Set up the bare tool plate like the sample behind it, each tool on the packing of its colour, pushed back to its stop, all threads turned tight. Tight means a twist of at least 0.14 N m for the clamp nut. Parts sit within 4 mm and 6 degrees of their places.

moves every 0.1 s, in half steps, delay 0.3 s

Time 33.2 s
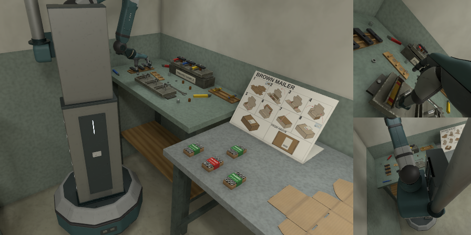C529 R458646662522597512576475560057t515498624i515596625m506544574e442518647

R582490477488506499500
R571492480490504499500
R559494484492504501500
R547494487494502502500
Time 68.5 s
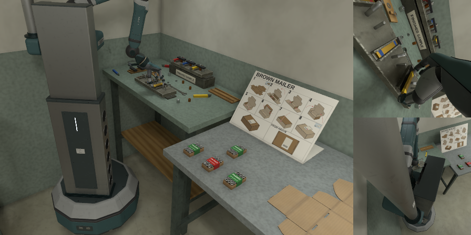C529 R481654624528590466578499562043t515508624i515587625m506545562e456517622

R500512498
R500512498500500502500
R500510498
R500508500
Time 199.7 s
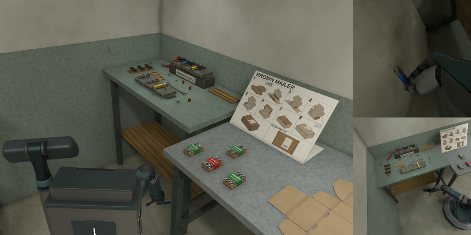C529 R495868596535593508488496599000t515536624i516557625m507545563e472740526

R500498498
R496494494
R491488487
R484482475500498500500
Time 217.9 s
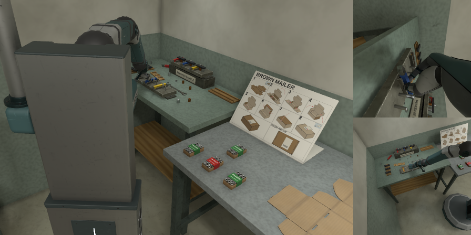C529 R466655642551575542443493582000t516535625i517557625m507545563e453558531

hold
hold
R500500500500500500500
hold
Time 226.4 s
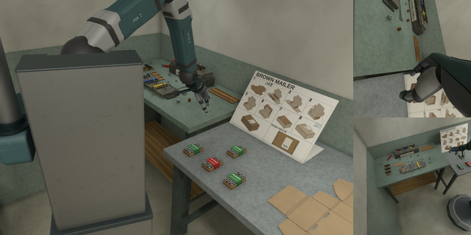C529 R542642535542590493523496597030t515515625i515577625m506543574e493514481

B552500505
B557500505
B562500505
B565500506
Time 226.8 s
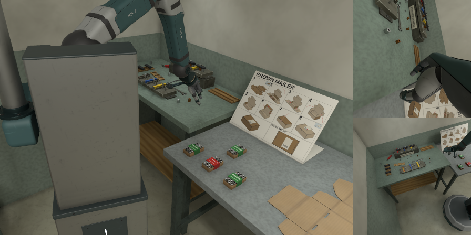C529 R535642554542590494522496598030t515515625i515577625m506543574e487514499

B568500506
B570500506
B572500506
B573501507
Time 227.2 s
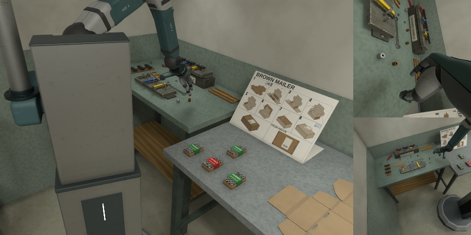C529 R524642581542590494520497598030t515515625i515577625m506543574e478514524

B574501507
B575500505
B575500504
B574500506
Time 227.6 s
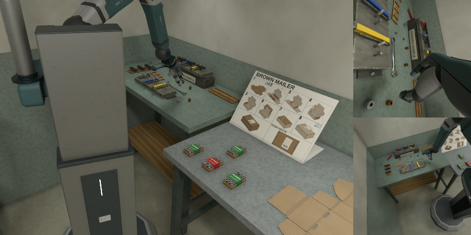C529 R511642612543590495518497598030t515515625i515577625m506543574e466514554

B572501507
B569501506
B567501505
B564500503
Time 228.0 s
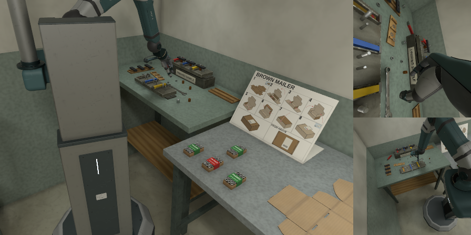C529 R498642643543590496517497599030t515515625i515577625m506543574e454514584

B560500504
B556500505
B551500505
B547500504
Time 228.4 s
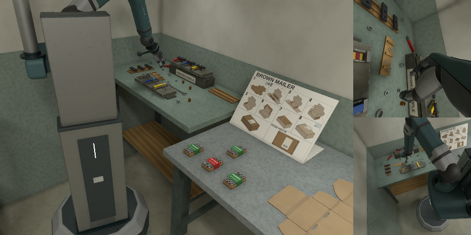C529 R486642671543590497515497599030t515515625i515577625m506543574e442514612

B541500504
B535500503
B529500502
B523500502
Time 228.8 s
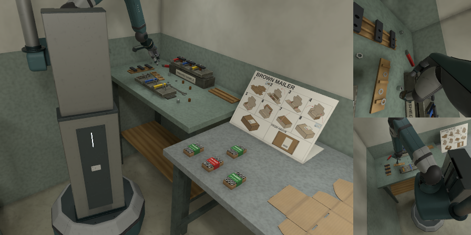C529 R475642692543590497514497599030t515515625i515577625m506543574e432514633

B517500502
B511500501
hold
hold
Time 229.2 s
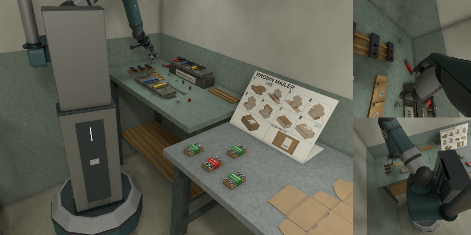C529 R470642703543590497513497599030t515515625i515577625m506543574e426514645

hold
R500488500 B500500500
R504482506
R517488523
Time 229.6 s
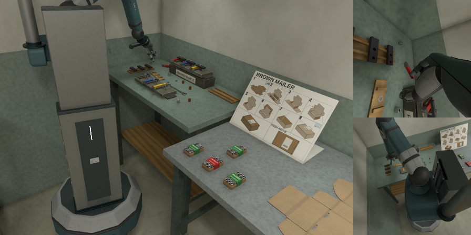C529 R469642705543590498513496599030t515515625i515577625m506543574e425514648

R531504542
R544524559
R552536569500500500500
R554540572
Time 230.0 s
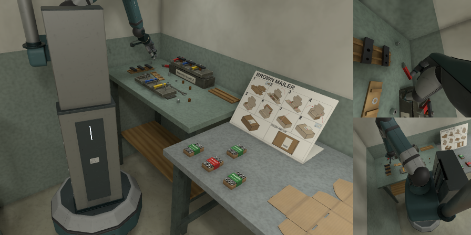C529 R471640708543590498513497599030t515515625i515577625m506543574e425513648

R552538571
R548536565
R542534559
R533526548
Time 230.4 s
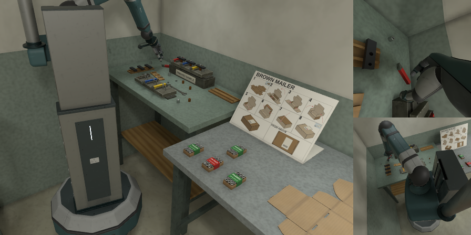C529 R482647723542590497513497599030t515515625i515577625m506543574e428526652

R526520538
R518514527
R511510517
R505504510
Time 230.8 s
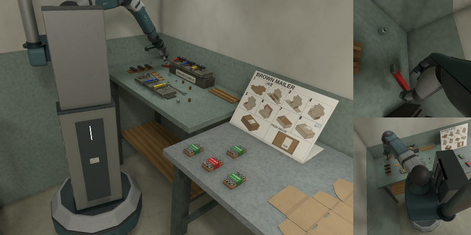C529 R491654734542590497513497599030t515515625i515577625m506543574e431542656

hold
hold
hold
hold
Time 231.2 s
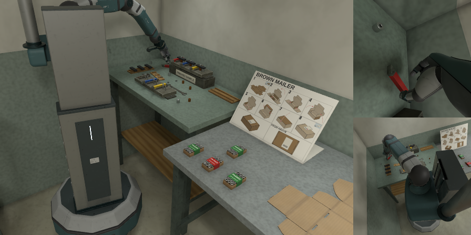C529 R493656737543590497513497599030t515515625i515577625m506543574e431549657

R504510500t500507500i500495500
R508520502500500498500
R508530504
R506534504t500506500i499495500
R502530500t500505500
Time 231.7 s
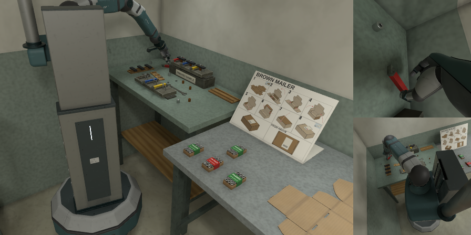C529 R494657738543590497513497599026t515518625i515575625m506543574e432550657

R500520500t500505500i500495500
R500510500t500505500i500495500
Rt500506500i500495500
Rt500506500i500495500
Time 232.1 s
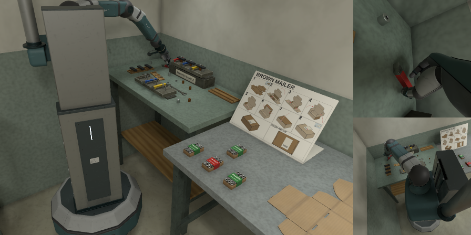C529 R495663738543590497513497599017t515525625i515571625m506543574e432557657

Rt500506500i500494500
Rt500506500i500494500
Rt500501500i501494500
Rt500502499i500498500
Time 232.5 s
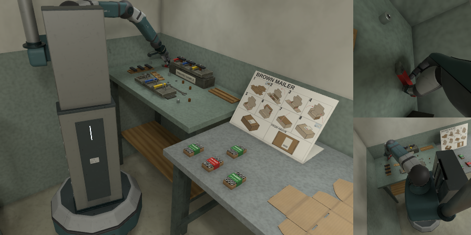C529 R495664738543590498513496599008t515531625i515565626m506543574e432559657

Rt500508498i501493498m500500499
Rt501515495i501488496m501500497
Rt502519494i503485494
R500498500m500500497
R500488500i503484494m500500497
R494476500m500500497
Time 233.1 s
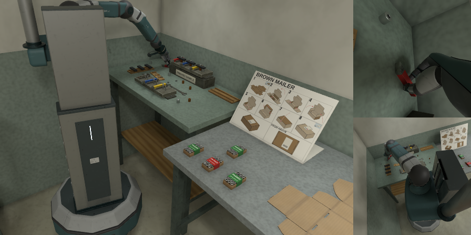C529 R495664738543590498513496599003t515534625i515560626m506543573e432559657

R474466494502496498500m500500497
R453462489502492496500
R429462484502490494500m500500497
R413466481502488494500
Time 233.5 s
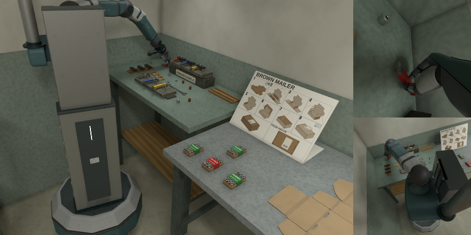C529 R494662738543590498513496599002t515535625i516560625m506544569e432556657

R403468478502486494500
R401468478502484494500m500500497
R401468478502484494500
R401470478502484494500
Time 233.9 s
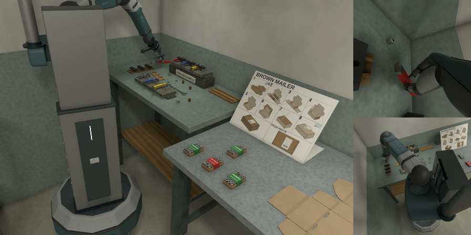C529 R480655735547588503505494600002t515535625i516560625m506544566e427540658

R401470478502484494500m500501499
R401470478502482494500
R401468480504482494500
R401470480504482494500
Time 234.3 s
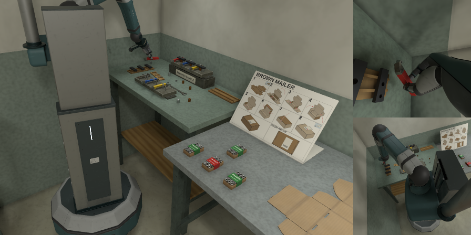C529 R460648731550586511493491599002t515535625i516560625m507544563e419526659

R403470478504482494500
R405470478504482496500
R413472481504482496500
R423476483502484496500
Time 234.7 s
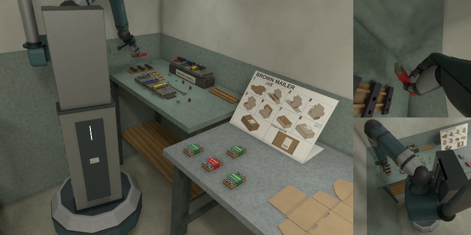C529 R439641726552583520480489597002t515535625i516560625m507545563e409516658

R437482488502486496500
R448486491502488498500
R464488494502492498500
R476492495
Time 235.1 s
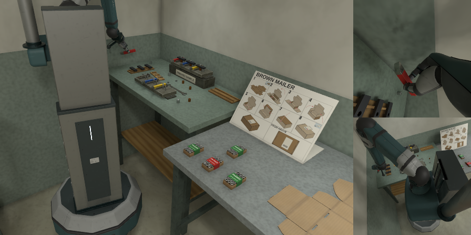C529 R421635722552580530467487593002t515535625i516560625m507545563e400509657

R486496497500498500500
hold
R500500500500500500500
hold
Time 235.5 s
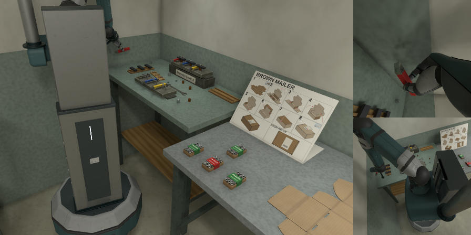C529 R413633721551579534461486591002t515535625i516560625m507545563e396507657

hold
Rt503517494 B492500505
B478500513
B462499523
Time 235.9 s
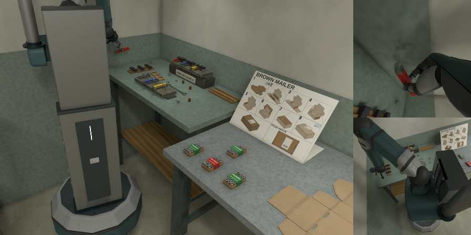C529 R412633720551579534460486591002t515535625i516560625m507545563e395507657

R501492492 B451499530
B444498533
B442498534
B446498532
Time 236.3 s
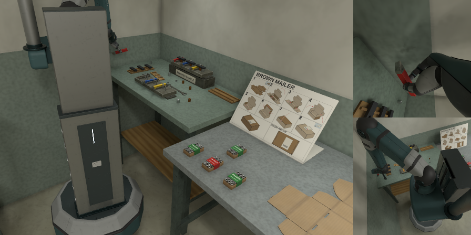C529 R410633712549579536456487589002t517535625i516560625m507545563e396507649

R500500500 B454499526
B467499519
R500502504 B483500510
B493500499
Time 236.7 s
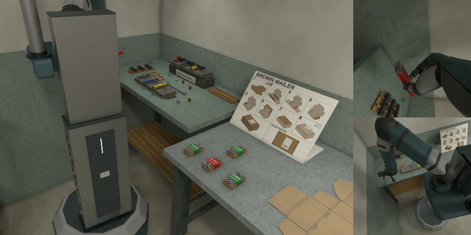C529 R406632691545579541447486584002t517535625i516560625m507545563e399507628

R498502504 B493500486
B485500473
R504496494 B476501460
R504496494 B468501447
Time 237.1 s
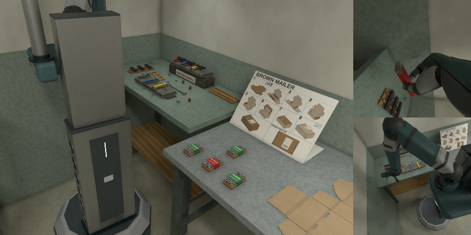C529 R408633686545579542446486583002t517535625i516560625m507545563e401507620

R502498498 B463502438
R500498500 B459502431
B456503426
B454503423
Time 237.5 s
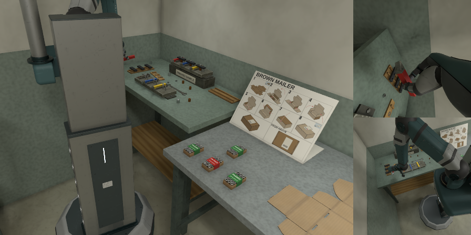C529 R432633675550579536457486589002t517535625i516560625m507545563e415507612

R500498498 B454503423
B456503427
B459503431
B464502440
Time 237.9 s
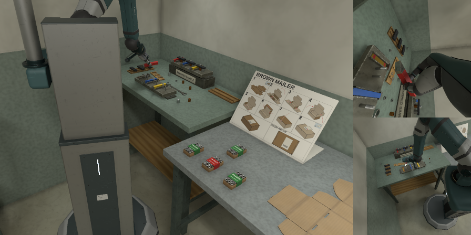C529 R471633649556579524478486597002t517535625i516560625m507545563e440507592

B470502450
B476501461
B484501474
R498500502 B492501488
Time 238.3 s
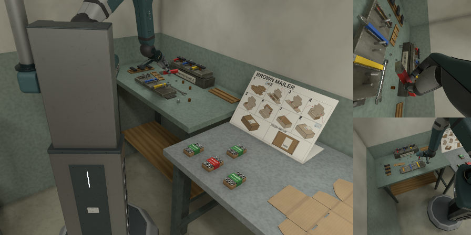C529 R499633619560579513497486599002t517535625i516560625m507545563e458507569

hold
R498500504
hold
hold
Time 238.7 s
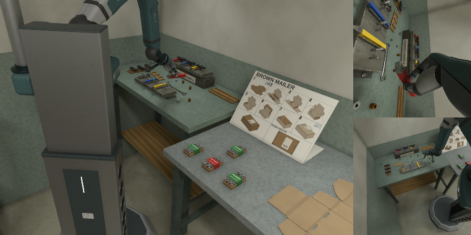C529 R507633608561579509504486599002t517535625i516560625m507545563e465507558

hold
hold
R492500507500498498500t500517494
R481502513500494498500
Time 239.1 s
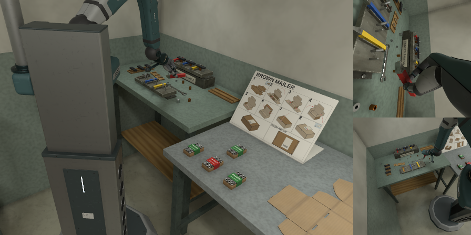C529 R507633609561579509503486599002t517535625i516560625m507545563e464507558

R468506524500490496500
R456510537502486494500
R441514548502482494500
R430514556502478492500
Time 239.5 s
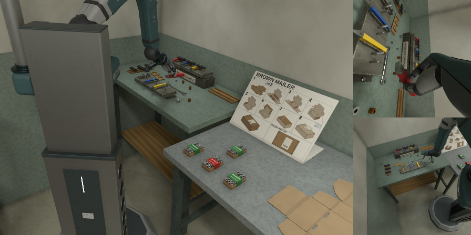C529 R504633611561578511500486599002t516535625i516560625m507545563e464507559

R424516561503476490500
R422516563502476492500
R422516561504476492500
R422516563504476492500
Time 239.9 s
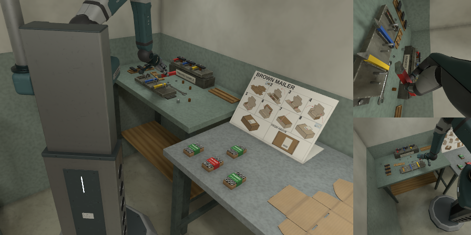C529 R492636622563575521485485598002t516535625i516561625m507545563e458511566

R422516563504478492500
R422516563504478492500
R424516561504478492500
R424516559506480492500
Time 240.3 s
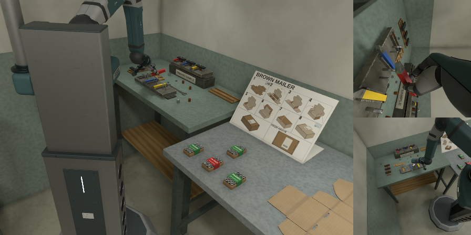C529 R476640635563570534468484593002t516535625i516561625m507545563e450517573

R430514554506482494500
R439512546504484494500
R451508539504488494500
R460506530502490496500
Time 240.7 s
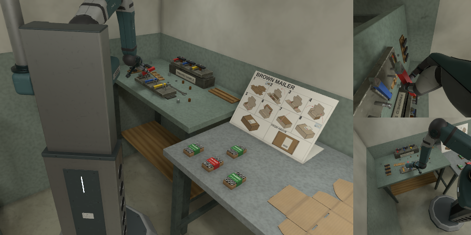C529 R461643649561565546453483587002t516535625i516561625m507545563e441524579

R471504522502494498500
R479504513502496500500
hold
hold
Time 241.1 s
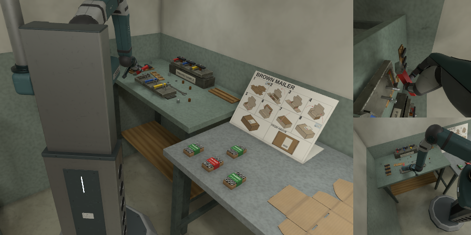C529 R451645657559562552445483582002t516535625i516561625m507545563e435529582

R500498500
hold
R500500500502500498500
R506502498508498495500
R510506497515498491500
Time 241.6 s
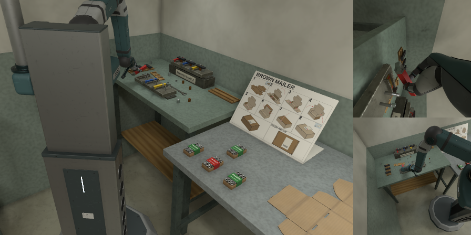C529 R449646658558561553445482581002t516535625i516561625m507545563e434530583

R508518497510500493500
R504526498
R500524500502500500500
R500518498
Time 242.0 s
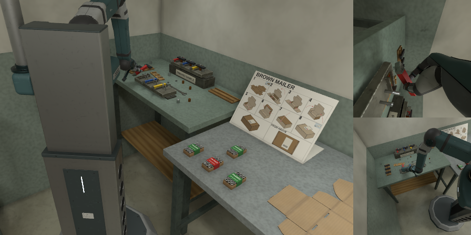C529 R451647658561555557443480580002t516535625i516560625m507545563e434533584

hold
R502502498498500500500
R502500498494500500500
R500500498490500499500
